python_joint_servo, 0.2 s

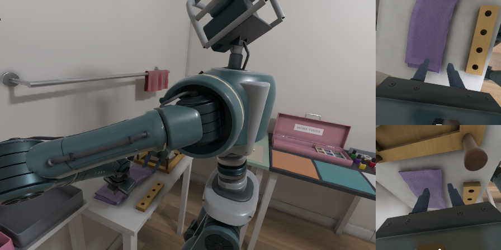R joints 72 39 -117 119 -144 46 10, 353 -71 53, 25 35 -90, -96 0 -27, 45. L joints 74 49 -120 121 -144 40 4, 356 120 55, 27 -36 -89, -96 -1 -28, 45. Torso joints 466. Base. Camera -58 582 586, 32 -88 -36, -92 -38 10
right.servo_j([1.265, 0.683, -2.049, 2.078, -2.516, 0.810, 0.174])
right.gripper.move(0.045)
left.servo_j([1.295, 0.852, -2.091, 2.111, -2.515, 0.704, 0.077])
left.gripper.move(0.045)
torso.move(0.466)
base.move(0.000, 0.000, 0.000)

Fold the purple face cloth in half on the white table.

right.servo_j([1.386, 0.680, -2.062, 2.123, -2.299, 0.813, 0.111])
left.servo_j([1.422, 0.846, -2.109, 2.150, -2.277, 0.729, -0.006])
torso.move(0.465)
